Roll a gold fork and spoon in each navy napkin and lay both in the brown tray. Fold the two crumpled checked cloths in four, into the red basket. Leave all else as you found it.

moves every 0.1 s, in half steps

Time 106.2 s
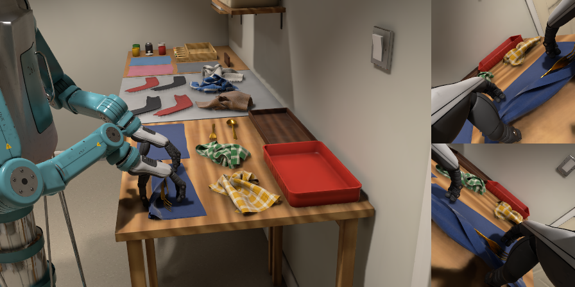C521 R460643530508599510599491513070t515504625i521589626m504590625e400595455 L453643574510599493401508486070t515496624i521411626m504411625e370594625

hold
R500498500
hold
hold
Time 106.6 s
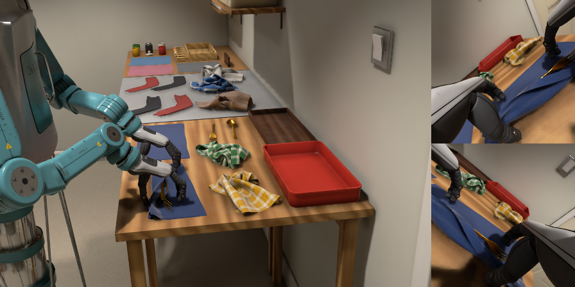C521 R460643530508599510599491513070t515504625i521589626m504590625e400595455 L453643574510599493401508485070t515496624i521411626m504411625e370594625

R502494500 L502494500
R504484499 L504484501
R507478497 L504476503500500498500
R507478497 L504476503
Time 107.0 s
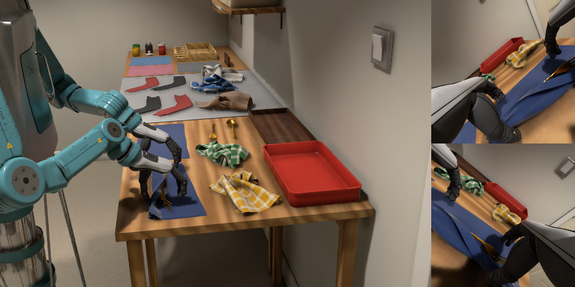C521 R461639529508599510599491513070t515504625i521589626m504590625e401595454 L454639575511599493402509485070t515496624i521411626m504411625e371594625

R506476499500500502500 L505476505
R507478497 L507478507502500502500
R512482492497500505500e521490496 L510482510501500506500
R517488487496500509500 L515488515502500511500
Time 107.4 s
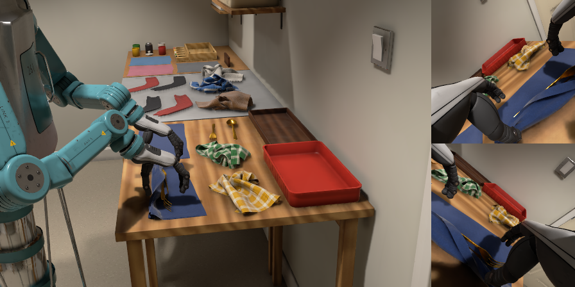C521 R463635528505600509599494513070t515504625i521589626m504590625e404593454 L456635577507599493401506486070t515496624i521411626m504411625e373593626

R521490486496498511500 L517492518501500513500
R521492486495500513500 L517492518501500513500
R519492486493500513500 L516492520501500513500
R519492486494500511500 L516492520501502513500
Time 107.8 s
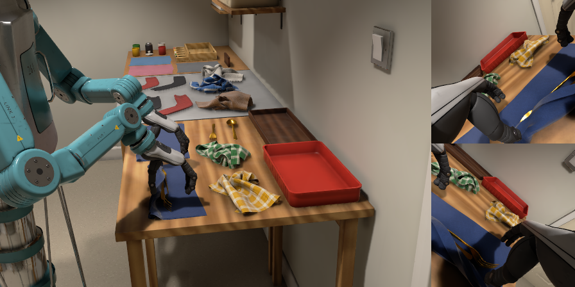C521 R467633525496600505599504514070t515504625i521589626m504590625e410591454 L459633581498600494401497486070t515496624i521411626m504411625e379591627

R521492486494500511500 L516492520501502513500
R519490486495498513500 L516492520503500515500
R519490486495498513500 L516492520503500515500
R522492484496500511500 L517492518501500513500
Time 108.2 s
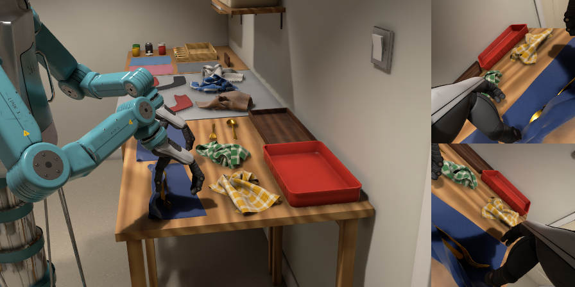C521 R470632522488599501598512514070t515504625i521589626m504590625e415589455 L462632585489599496402488486070t515496624i521411626m504411625e385588628

R520492484494500511500 L517492518501500513500
R519492486494500511500 L514492519501500513500
R515494489496500509500 L511494515502502509500
hold
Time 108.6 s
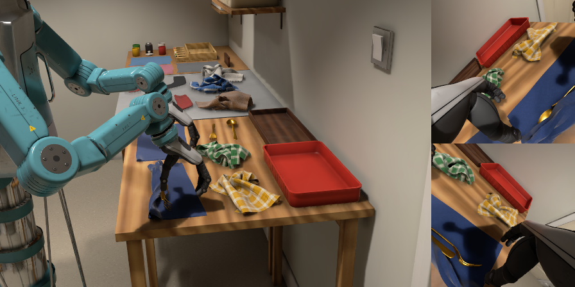C521 R474630519479598497597521514070t515504625i521589626m504590625e419586456 L465630588480598498403480487070t515496624i521411626m504411625e390585627

L502498500
R500500500
L500500500t500499500i500498499
L496504501500498498500t500493500i500504499m500506500
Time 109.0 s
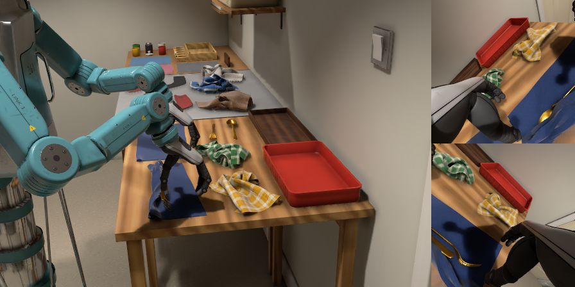C521 R474630519479598497597521514070t515504625i521589626m504590625e419586456 L465630588480598498403480487070t515496624i521410625m504411625e390585627

L490506500501496494500t500488500i500510500m500512500
L486508499502496492500t500488500i500513500m500512500
L484510501500498492500t500489500i500513500m500512500
L484510501500498492500t500490500i500512500m500512500
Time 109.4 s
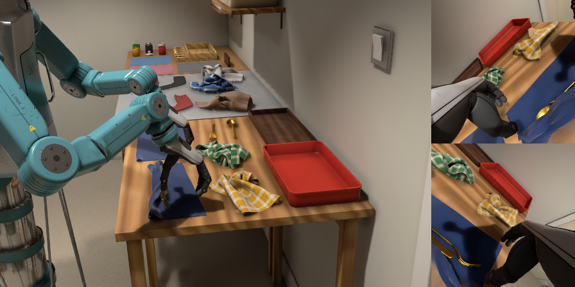C521 R474630519479598497597521514070t515504625i521589626m504590625e419586456 L462632588486599498402485484042t515482624i521425625m504425625e386587629

L485510501502496490500t500491500i500512500m500511500e479506512
L485510501502496490500t500491500i500504500m500505500
L486510499502498492500t500497500i500505500m500504500
L484508499502498492500t500497500
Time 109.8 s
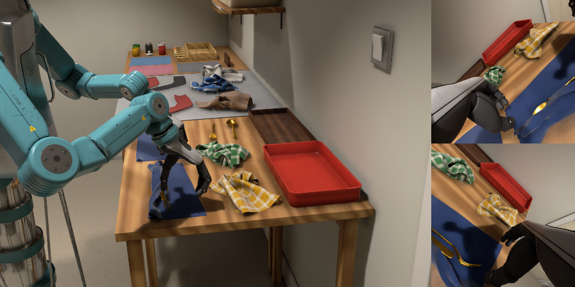C521 R474630519479598497597521514070t515504625i521589626m504590625e419586456 L459634588492600499402492482026t515474624i521433625m504433625e381588630

L484508501502496490500
L484510501502496490500t501491498i500506499m500504499
L486510499502498492500t500497500i500502500m500501500
L488512500501498494500t500499500i500499500m500499500
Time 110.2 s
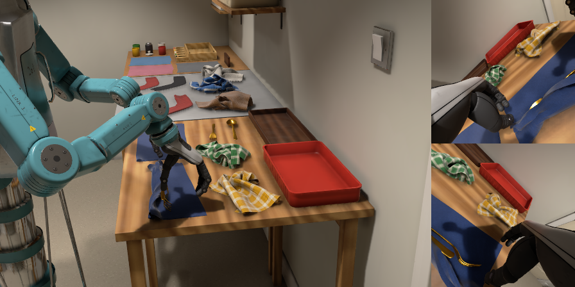C521 R474630519479598497597521514070t515504625i521589626m504590625e419586456 L456636589499600500402499480017t515469624i521437625m504436625e376590631

L489514502t500503501
L491514502m500499500
L494514501t500501500
L494512501
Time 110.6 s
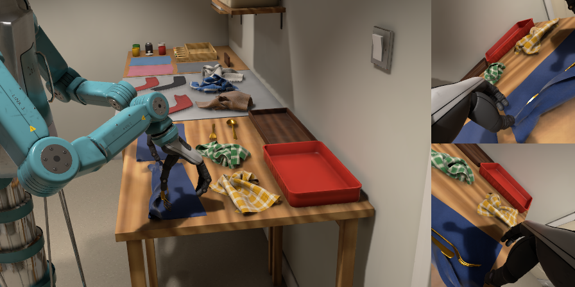C521 R474630519479598497597521514070t515504625i521589626m504590625e419586456 L454639589500600500402500479022t515471624i521435625m504435625e374591631

hold
hold
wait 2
L502504500
L502508500
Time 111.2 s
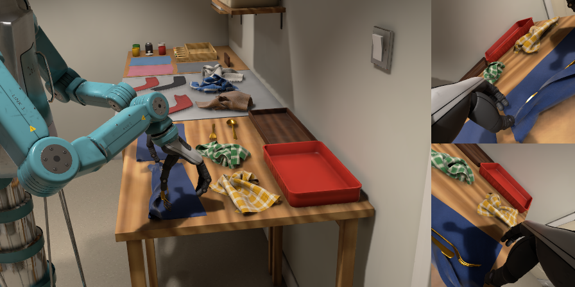C521 R474630519479598497597521514070t515504625i521589626m504590625e419586456 L454640589500600500402500479022t515471624i521435625m504435625e373591631

L500510498
L500512498500502500500
L500512500
L500510500
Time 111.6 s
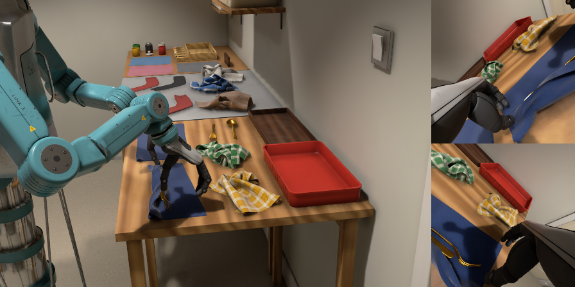C521 R474630519479598497597521514070t515504625i521589626m504590625e419586456 L454642589500600500402500480022t515471624i521435625m504435625e373591631

L500510500
L500510500
hold
hold
hold
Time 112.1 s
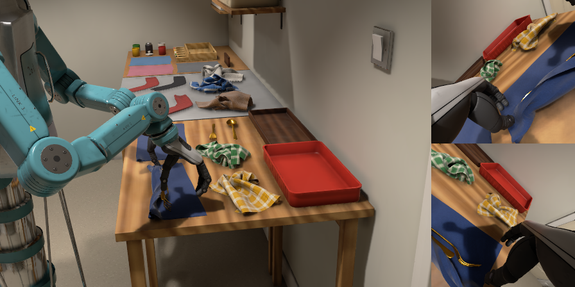C521 R474630519479598497597521514070t515504625i521589626m504590625e419586456 L454644589500600500402500480022t515471624i521435625m504435625e373592630

L500502500
hold
hold
L500502500t499501500
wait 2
Lt500504500i500497500m500497500
L496502499t500511500i500491500m500491500
L494502499t500519500i500486500m500486500
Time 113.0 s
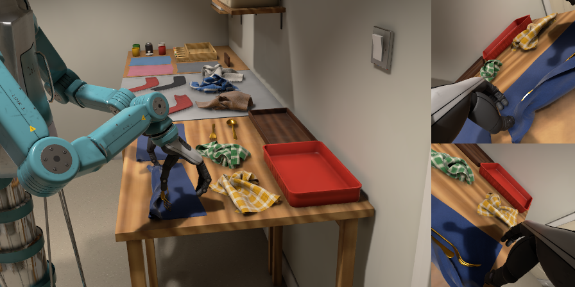C521 R474630519479598497597521514070t515504625i521589626m504590625e419586456 L454644589500600500402500480027t515474624i521432625m504432625e373592630

L494502499t500526499i500483500m500483500
L494504499t500530498i500482500m500482500
L492504498t500531496i500482500m500482500
L492502498t501529494i500482500m500482500
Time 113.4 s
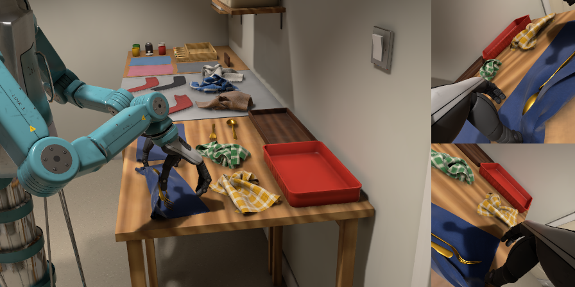C521 R474630519479598497597521514070t515504625i521589626m504590625e419586456 L453644588500600500402500480080t515505623i521410626m504411625e372592630

L494502499t501523493i500487500m500481500
L494502499t500502500i500493499m500484499
L494502499t499492504i500496499m500488499
L494502501t499489505m500493499
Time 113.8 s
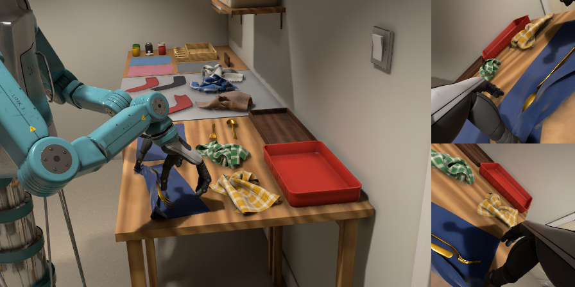C521 R474630519479598497597521514070t515504625i521589626m504590625e419586456 L451645588500600500402500480096t515520620i521399626m504391625e370592630

L494502499m500499500
L494502499t500496501m500504500
L494502499t500497501m500505501
L494504499m500505501
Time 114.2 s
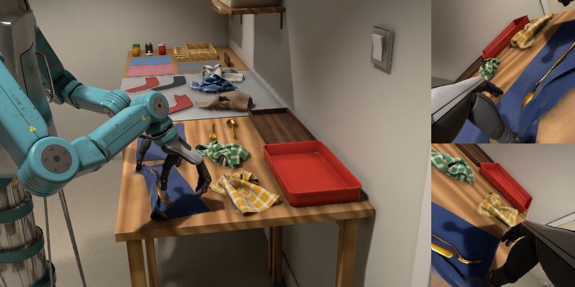C521 R474630519479598497597521514070t515504625i521589626m504590625e419586456 L450645588500600500402500480096t515513622i521396625m504391624e369592631

L494504499m500504501
L492504498m500505501
L492504498
L492504498m500504501
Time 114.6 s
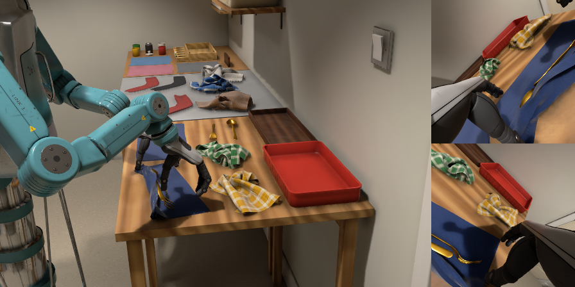C521 R474630519479598497597521514070t515504625i521589626m504590625e419586456 L449645588500600500402500480096t515512623i521396625m504393625e369592631

L490504498t501499500
L490504498
L492504498t501500500
L492506498
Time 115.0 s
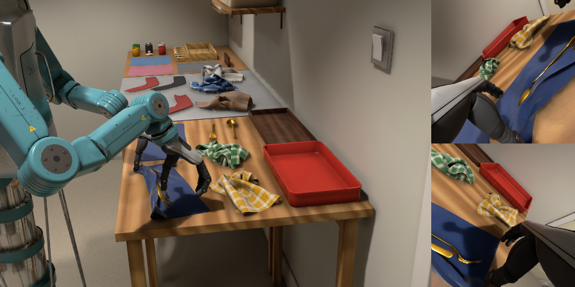C521 R474630519479598497597521514070t515504625i521589626m504590625e419586456 L448645587500600500402500480096t515511623i521396625m504394625e368592631

L492504498t500501499
L490504498t500501499
L490504498
L492504498
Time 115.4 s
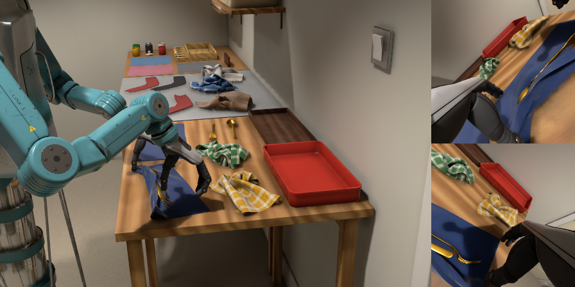C521 R474630519479598497597521514070t515504625i521589626m504590625e419586456 L446645587500600500402500480096t515511623i521396625m504394625e367592631

L492504498t500500501
L492504498t500500501
L492504498t500500501
L492504498
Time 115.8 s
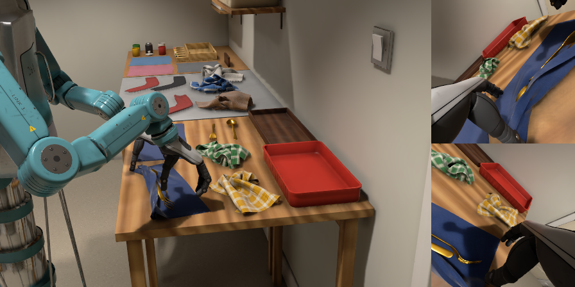C521 R474630519479598497597521514070t515504625i521589626m504590625e419586456 L445645587501600500402501480096t515512623i521396625m504393625e366593631

hold
Lt500501500
hold
Lm500503500
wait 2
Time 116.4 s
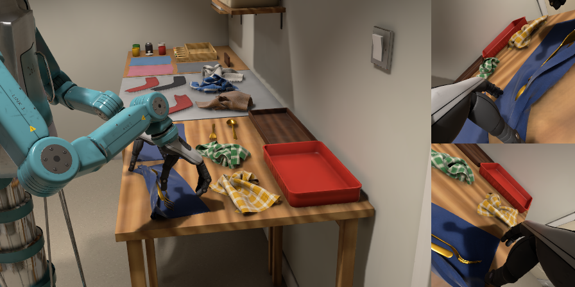C521 R474630519479598497597521514070t515504625i521589626m504590625e419586456 L444645587501600500402501480096t515513623i521396625m504394625e365593631

L498484500500500500500
L498468502498500498500m500503501
L500460502m500499500
L498460500500500498500m500498500
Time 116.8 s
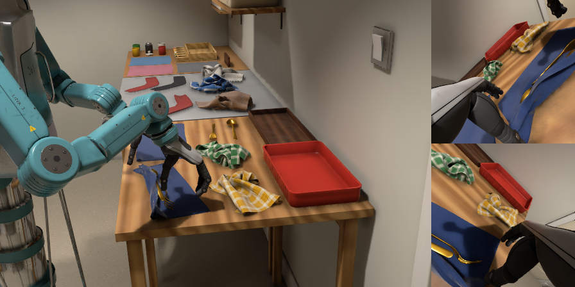C521 R474630519479598497597521514070t515504625i521589626m504590625e419586456 L444639587502600500402502480096t516512623i521396625m504396625e365592632

L500458498501500496500
L500460500501500496500
L500476500m500499500
L500492500
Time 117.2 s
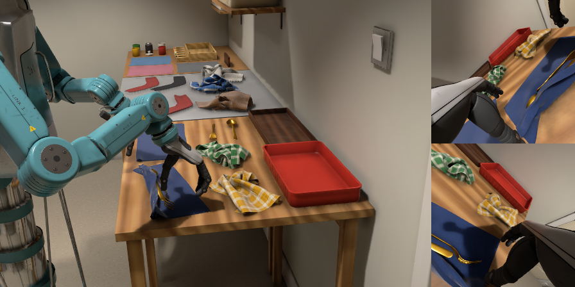C521 R474630519479598497597521514070t515504625i521589626m504590625e419586456 L444632587504600500402504480096t515512623i521396625m504394625e365591633

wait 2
Lm500501500
Li499499499m500515500
Li497499499m500547485
Li495498499m501556465
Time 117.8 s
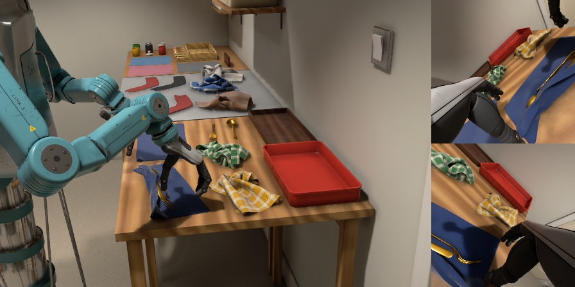C521 R474630519479598497597521514070t515504625i521589626m504590625e419586456 L444632587504600500402504480093t515513623i520398625m504412624e366591633

Lm502544453
Lm502520462
hold
hold
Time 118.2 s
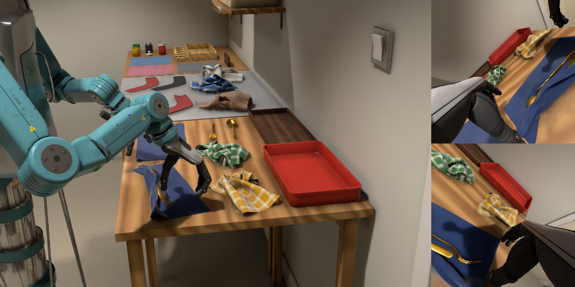C521 R474630519479598497597521514070t515504625i521589626m504590625e419586456 L444632587504600500402504480072t515512623i516394624m506456576e366591633

hold
R501500506502490498500t500504500i500495500m500494500 L501498494501500496500t500495501i499505501
R499500514504482499500t500509500i500489500m500489500 L500498488502502492500t500489502i499511502
R499502516505480497500t500510500i500489500m500488500 L501498484502502490500t500488501i500511501
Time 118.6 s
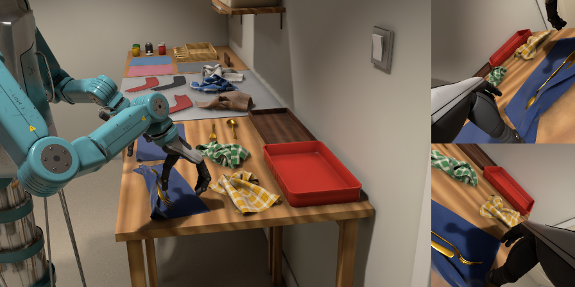C521 R474630520480598497596520520063t515507625i521585626m504585626e419586456 L444631585507600501402507481065t515508624i515399625m506457575e365592633

R499502516505478497500t500510500i500488500m500488500 L501498484502502490500t500487500i500513500
R499502516507478497500t500509500i500488500m500487500 L499498484502502492500t500490500i500512500
R501502516507478497500t500509500i500488500m500487500 L499498485502502492500t500489500i500512500
R499502516506478499500t500510500i500487500m500487500 L501498486502504490500t500487500i500513500
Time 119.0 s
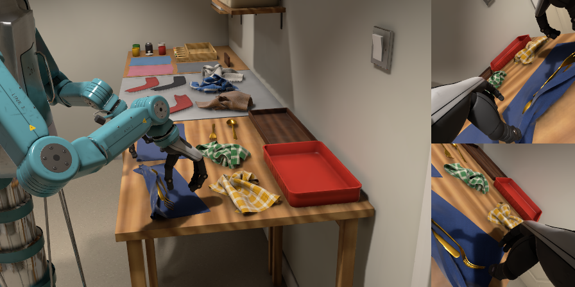C521 R474631524483598498592517536036t515519625i521570626m504569626e420586454 L445631582513599502403513482043t516494625i515415625m506457575e364593631

R499500516507478497500t500511500i500487500m500488500 L501500486500504490500t500488500i500512500
R499502516505480497500t500512500i500494500m500494500 L501500486500502490500t500490500i500511500
R501502516505480497500t500510499i500497499m500498499 L501498484502502492500t500492500i500505500
R501502516507478497500t500506498i500494498m500497498 L501498484502502492500t500501500e501502494
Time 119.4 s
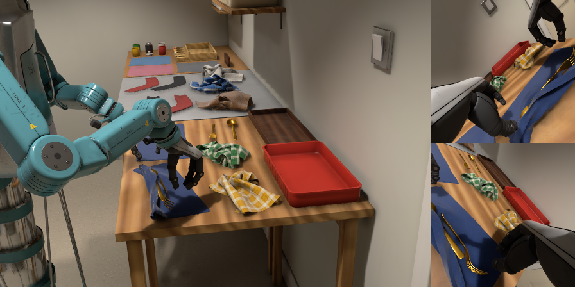C521 R474631527485599500585513551013t515531625i521560626m504559626e421585454 L445631579520598502403520485024t515481625i515428625m506457574e363594629

R499502516507478497500t500502500i500498500m500498500 L501500486502502490500t500494499i501509499m500500498
R499500516504478499500t500502500i500499500m500499500 L501500486502502490500t500498500i500501500m500499500
R499502516504480499500t500509498i499497499m500498500 L499498484502502492500t500494499i500505499m500500499
R500504518506482499500t500501500i500501500m501500500 L501498486502502492500t499499500i499497500m500500501
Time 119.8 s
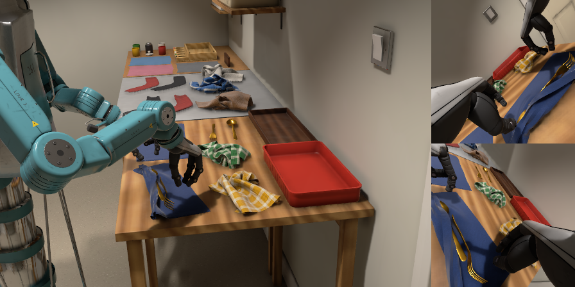C521 R474631531486599501576510565006t516536624i521557625m504557625e422584454 L445630576527596503405527486019t516477624i516431625m506456574e362595627

R498506520506482499500t500503499i500498500m500499500 L501500486502504490500
R497506524506482499500t501507498i500495499m500497499 L501498484502504490500
R495508525506484501500t499500500i500501500m499500500 L501498484502502492500t500501500
R495508525505484503500t499497501m500501500 L501502486
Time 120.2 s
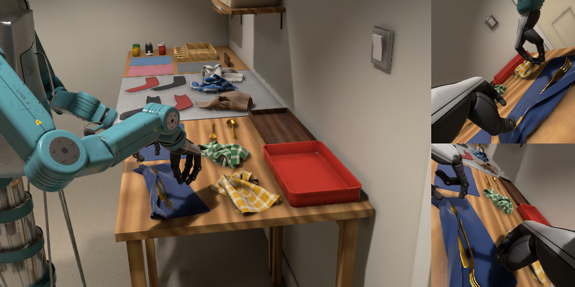C521 R473633536486599504567507574000t516541623i521553624m504555624e423583456 L446630572533594504406534489019t515477624i515430625m506457574e361596625

R497510524506484501500t499495502i500504501 L503506486500500498500
R497508524506484501500 L503506486
R495508525506484501500 L503504486
R495508524504484501500 L502506488
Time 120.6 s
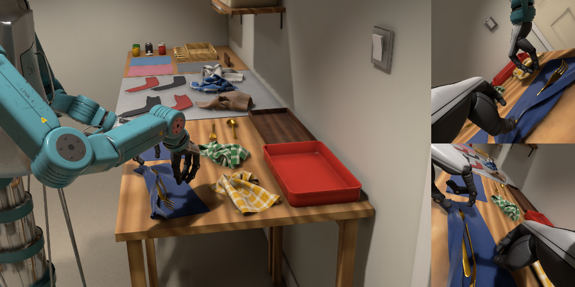C521 R472634541484599506557504582006t515536624i521558625m504557625e425583460 L446631569534594504407534489019t515477624i515430625m506457574e361597623

R497508524504484501500 L505506487
R497508526506484501500 L505504485
R495510525506484501500 L503504486
R495510525506484501500 L503506486
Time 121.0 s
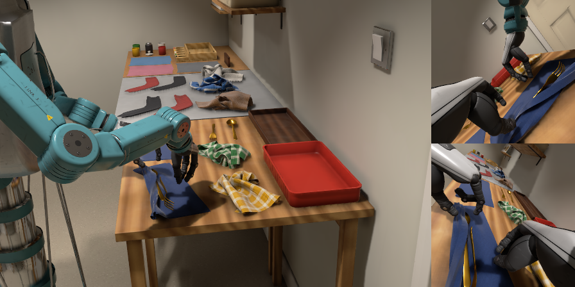C521 R471636547482598507546502589006t515536624i521558625m504557625e427583464 L447632566534594505407534489019t515477624i515430625m506457574e362598620

R498508522504484501500 L503506486
R499504514504490501500
hold
hold
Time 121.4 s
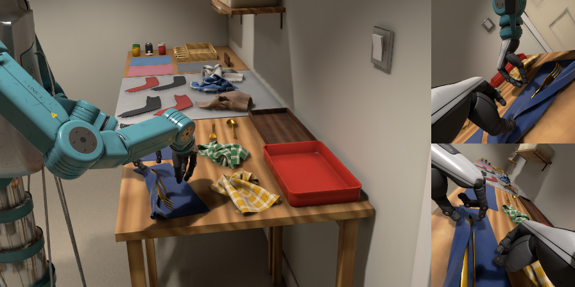C521 R471638550481598509540500592006t515536624i521558625m504557625e428583467 L448633565534594504407534489019t515477624i515430625m506457574e363598618

hold
hold
R498506500496500497500 L500506500
R498512500495500493500 L500512500
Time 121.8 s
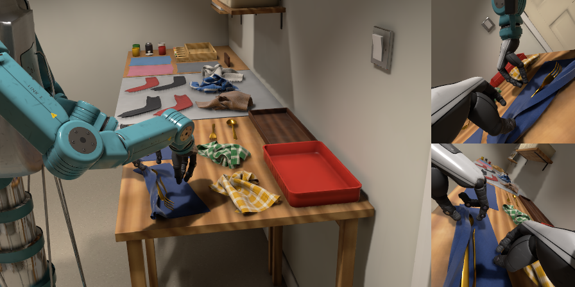C521 R471638550483598507540500592006t515536624i521558625m504557625e428583467 L448634565534594504407534489019t515477624i515430625m506457574e363598618

R496514501496500491500 L500514500
R496514501495500493500 L500512500e503498505
R498514502495500493500 L500512500498502500500
R498514502498500491500 L502514500
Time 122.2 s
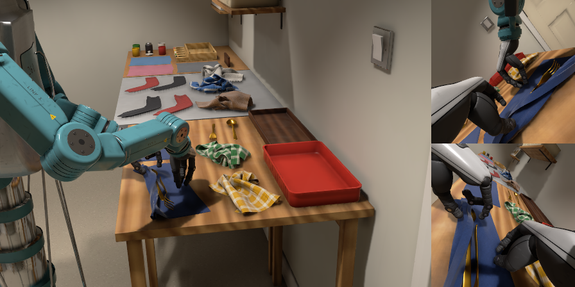C521 R470642550489599504540501592006t515536624i521558625m504557625e427584468 L448636565534594503407535489019t515477624i515430625m506457574e363598619

R496514501498500491500 L500514500
R496514499496500491500 L500512500
hold
L500502500
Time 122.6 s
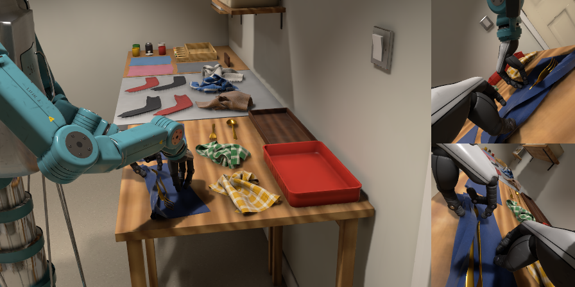C521 R470644550493600502540501592006t515536624i521558625m504557625e425585467 L448638565534594503407534489019t515477624i515430625m506457574e363598619

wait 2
R500502500
R500504500
R500504500
R500504500
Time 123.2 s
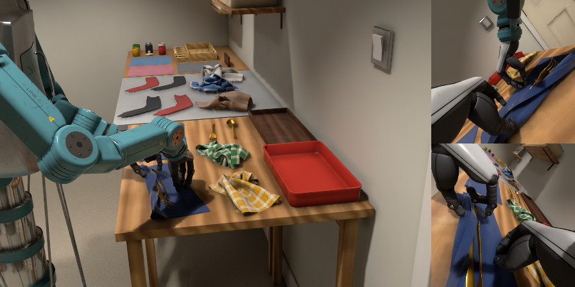C521 R470644550493600502540500592006t515536624i521558625m504557625e425585468 L448638565534594503407534489019t515477624i515430625m506457574e363598619

R500504500m500501501
R500506500
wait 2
Rm500502501 L502500500t500498500i500501500
Lt500495500i500504500
Rm500503501 L504500501
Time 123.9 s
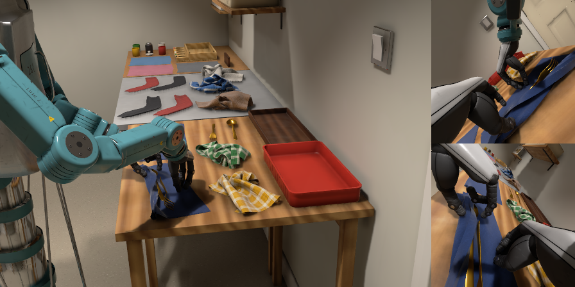C521 R470644550494600502540500592006t515536625i521557625m504556625e425585468 L448638565534594503407534489017t515476624i515431625m506457574e363598619

Rt501501500m500503502 L504502501502498500500t500496500i500504500
R498504500 Lt500497500i500504500
Rm500503502 L502500498t500497500i500504500
Lt500497500i500504500
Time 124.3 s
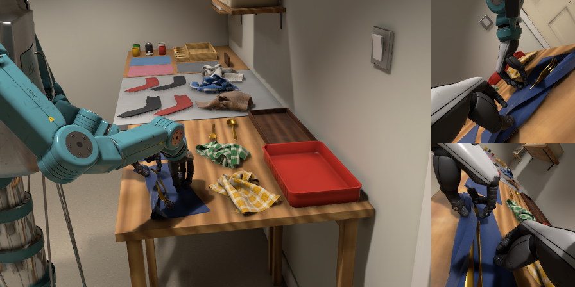C521 R470644550494600502540500592005t515537625i521557625m504556625e425585468 L449639565534594504407534489010t515471624i515436625m506457574e363598618

Rt500500499m500504502 Lt500496500i500504500
Li500504500
Lt500497500i500504500
Lt500496500i501504500
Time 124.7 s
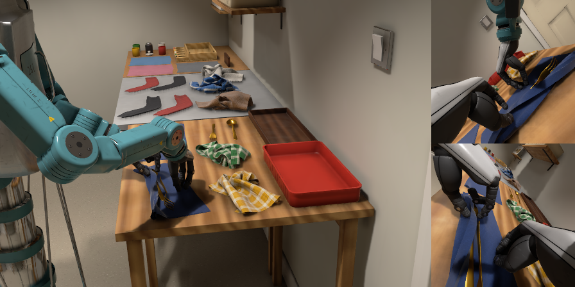C521 R470644550494600502540500592005t515537624i521557625m504556625e425585468 L449638565534594504407534489004t515467624i516440625m506457574e363598618

Rt500500501m499505502 Li501504500
Lt500496500i501504500
Lt500496500i500504500
Rm500505502 Lt500496500i500504500
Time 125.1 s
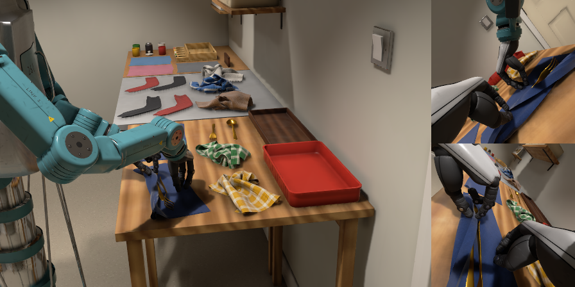C521 R470644550494600502540500592005t515537625i521557625m504557625e425585468 L449638565534594504407534489000t515463624i516445625m506457574e363598618

R500504498 Lt500496500i500504500
Rt500499500 Lt500496500i501505500
Lt500496500i501505499
Lt500495500i501506498
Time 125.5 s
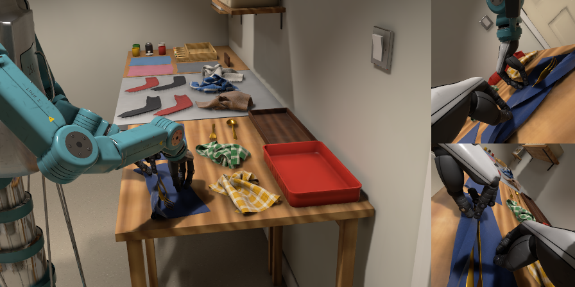C521 R470644550494600502540500592006t515536625i521557625m504557625e425585468 L449638565534594504407534489000t515462625i517448626m506457574e363598618

Li500502499
Lt500488497i501510497m500500499
Lt502479493i503517493m500500497
Rm500505503 L498496500t502474490i504523490
